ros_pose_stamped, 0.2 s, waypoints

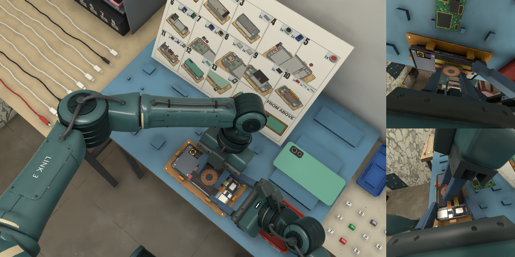R 429 75 42, 1 84 -55, 100 0 2, 64. L 428 120 50, -50 0 -87, -1 -100 0, 43. Base. Camera 260 39 861, 27 21 -94, 63 -78 1
right_pose: {position: {x: 0.4295, y: 0.0749, z: 0.0422}, orientation: {x: -0.620, y: -0.623, z: -0.342, w: 0.331}}
right_gripper: {position: 0.0639}
left_pose: {position: {x: 0.4282, y: 0.1199, z: 0.0496}, orientation: {x: -0.966, y: 0.002, z: 0.259, w: 0.001}}
left_gripper: {position: 0.0430}
base: {forward: 0.0000, left: 0.0000, turn_left: 0.000}

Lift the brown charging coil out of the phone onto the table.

right_pose: {position: {x: 0.4285, y: 0.0730, z: 0.0285}, orientation: {x: -0.629, y: -0.625, z: -0.327, w: 0.327}}
right_gripper: {position: 0.0637}
left_pose: {position: {x: 0.4297, y: 0.1203, z: 0.0522}, orientation: {x: -0.966, y: 0.002, z: 0.260, w: 0.001}}
left_gripper: {position: 0.0373}
base: {forward: 0.0000, left: -0.0001, turn_left: 0.000}
